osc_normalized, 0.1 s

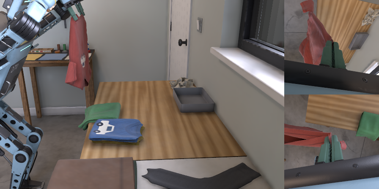R 495 -123 462, 40 21 -89, 39 -92 -4, 3. L 491 148 459, 39 -17 -91, 92 -1 40, 3. Base. Camera 771 -1620 602, 5 93 -36, 100 -5 0

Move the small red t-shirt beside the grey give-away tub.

[-0.004, -0.008, -0.071, 0.008, 0.029, -0.003, 1.00, 0.001, -0.001, -0.076, 0.001, 0.019, 0.002, 0.92, 0.000, 0.000, 0.000]
